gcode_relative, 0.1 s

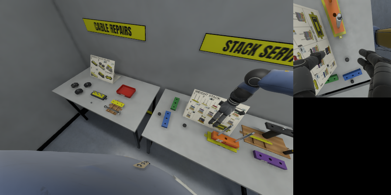R 670 -274 244, -8 3 -100, -93 35 9, 101, tips 0 -63 177, 15 60 178, -15 60 178. Base. Camera 128 26 891, 59 29 -75, 43 -90 -1

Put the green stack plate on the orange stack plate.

G91 G1 X4.3 Y23.6 Z-1.1 A-0.1 B0.2 C-2.6 S107.5
